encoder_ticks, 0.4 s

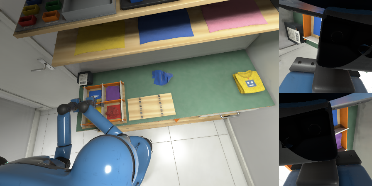R joints -44 9 94 -16 -77 -48, 487 94 117, 50 11 -86, 87 0 50, 3. L joints -2 -9 114 5 -75 -90, 487 182 118, 49 -11 -86, -87 0 -49, 4. Torso joints 744. Base. Camera 112 -333 1044, 39 6 -92, -10 -99 -11
1549,2151,3115,1869,1177,1506,3,2026,1949,3344,2108,1190,1027,4,744,0,0,2048

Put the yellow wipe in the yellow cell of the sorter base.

1505,2103,3113,1846,1205,1562,3,2025,1876,3344,2110,1257,1022,0,744,0,0,2048
